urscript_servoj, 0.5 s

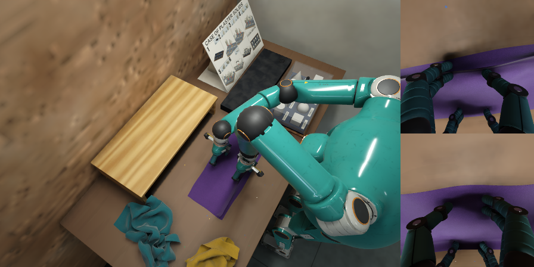R joints 84 7 -70 61 -109 85 -18, 468 103 19, 0 2 -100, -6 -100 -2, 54, tips 0 -36 145, 12 35 147, -12 35 146. L joints 130 23 -147 120 -84 14 174, 343 113 18, 0 0 -100, 25 97 0, 53, tips 0 36 145, 12 -35 146, -12 -34 146. Torso joints 477. Base. Camera 217 570 1121, 31 -41 -86, -84 -55 -4
servoj([1.4608, 0.1298, -1.2231, 1.0654, -1.8945, 1.4759, -0.3113]) # right
rq_move(147) # right
set_thumb([0.000, -0.036, 0.145]) # right
set_index([0.012, 0.035, 0.147]) # right
set_middle([-0.012, 0.035, 0.146]) # right
servoj([2.2708, 0.4052, -2.5702, 2.0858, -1.4582, 0.2476, 3.0290]) # left
rq_move(147) # left
set_thumb([0.000, 0.036, 0.145]) # left
set_index([0.012, -0.035, 0.146]) # left
set_middle([-0.012, -0.034, 0.146]) # left
set_torso([0.477])
set_base([0.000, 0.000, 0.0000])

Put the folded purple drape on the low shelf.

servoj([1.4582, 0.1243, -1.2268, 1.0537, -1.8974, 1.4690, -0.3169]) # right
rq_move(145) # right
servoj([2.2648, 0.4004, -2.5752, 2.0777, -1.4392, 0.2416, 3.0009]) # left
set_middle([-0.012, -0.035, 0.146]) # left
